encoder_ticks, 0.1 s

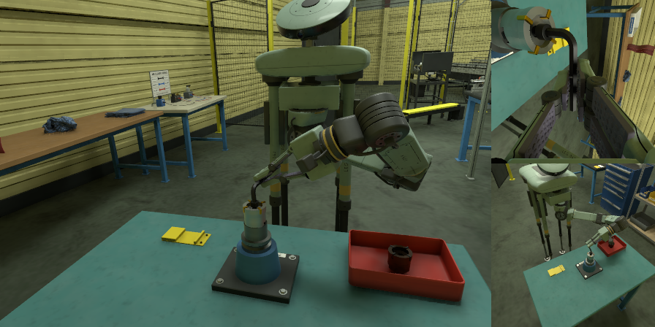R joints -51 84 57 84 45 96 -34, 714 -55 212, -20 -83 -52, -13 -50 85, 7. Torso joints 604. Base. Camera 1308 62 451, -91 -25 -32, -24 97 -5
1466,3004,2694,3004,2556,3137,1662,7,604,0,0,2048

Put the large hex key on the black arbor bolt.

1471,2978,2688,2985,2533,3146,1681,0,604,0,0,2048
